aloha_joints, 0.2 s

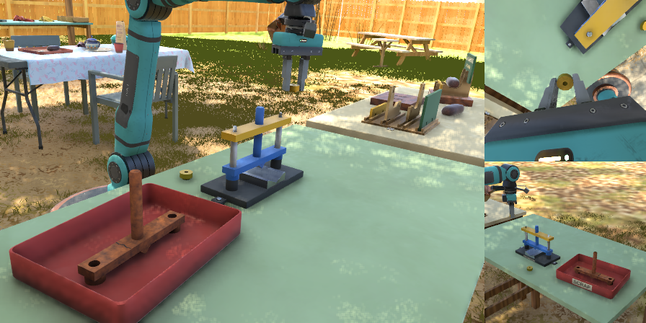R joints -9 7 83 0 90 -152, 717 111 198, 0 0 -100, -32 -95 0, 29. Base. Camera 1402 -653 372, -70 63 -35, 65 76 6
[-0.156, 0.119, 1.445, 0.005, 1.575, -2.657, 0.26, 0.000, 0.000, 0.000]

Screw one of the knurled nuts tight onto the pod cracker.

[-0.093, 0.149, 1.383, 0.004, 1.610, -2.712, 0.00, 0.000, 0.000, 0.000]
